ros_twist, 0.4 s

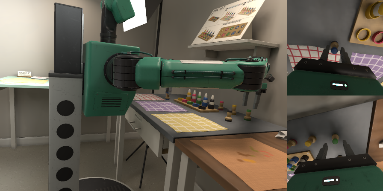R 746 -253 881, -1 0 -100, -10 -100 0, 52. L 586 272 852, -1 0 -100, -10 -99 0, 37. Base. Camera -150 -858 1040, 42 89 -17, 91 -42 8

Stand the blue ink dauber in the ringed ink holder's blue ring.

right_twist: {linear: {x: 0.000, y: 0.000, z: 0.000}, angular: {x: 0.00, y: 0.00, z: 0.00}}
right_gripper: {position: 0.052}
left_twist: {linear: {x: -0.001, y: 0.000, z: -0.029}, angular: {x: 0.00, y: 0.00, z: 0.00}}
left_gripper: {position: 0.037}
cmd_vel: {linear: {x: 0.000, y: 0.000}, angular: {z: 0.000}}
